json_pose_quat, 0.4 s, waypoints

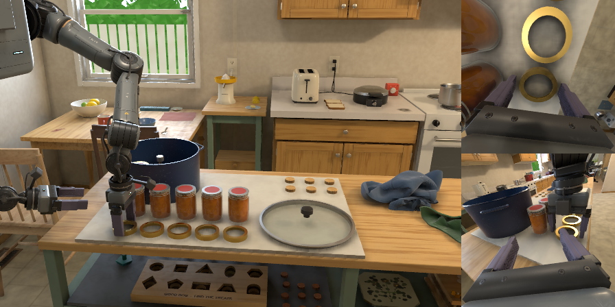R 272 7 104, 76 61 -21, 63 -78 0, 84. L 413 5 33, 0 0 -100, 9 -100 0, 85. Base. Camera 985 -994 665, -22 91 -34, 97 23 0
{"right": {"position": [0.272, 0.007, 0.104], "rotation": [0.209, -0.733, -0.258, -0.594], "gripper": 0.084}, "left": {"position": [0.413, 0.005, 0.033], "rotation": [0.002, 0.999, 0.045, -0.001], "gripper": 0.085}, "base": [0.000, 0.000, 0.000]}

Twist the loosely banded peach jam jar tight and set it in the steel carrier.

{"left": {"position": [0.413, 0.005, 0.027], "rotation": [0.002, 0.999, 0.046, 0.003], "gripper": 0.063}}
